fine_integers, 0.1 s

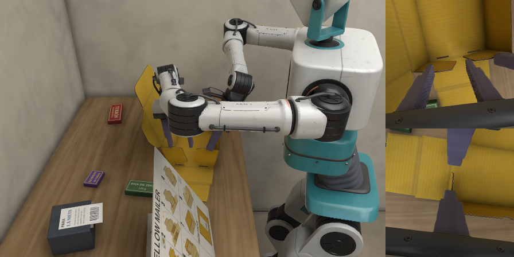R 372 32 97, 35 3 -94, 15 -99 3, 0. L 473 48 102, -9 -9 -99, -98 -14 10, 60. Base. Camera 110 992 804, 27 -80 -54, -95 -30 -3
37207,3189,9650,30784,2475,5588,0,47293,4808,10208,22819,-19731,-163,5969,0,0,0

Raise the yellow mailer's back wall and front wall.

38157,3230,8665,30367,2393,8183,0,45854,4643,9203,22834,-19376,-523,5965,-13,1,0
